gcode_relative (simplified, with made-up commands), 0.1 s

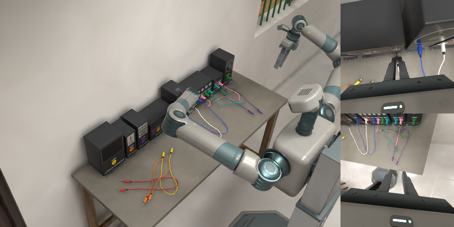R 441 -475 313, 10 25 -96, 0 -97 -25, 35. L 714 59 63, 33 1 -94, 3 -100 0, 11. Base. Camera -281 1228 1580, 48 -54 -69, -73 -68 2

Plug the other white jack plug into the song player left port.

T2 G91 G1 X0.0 Y0.0 Z0.0 A0.0 B0.0 C0.0 S0.0
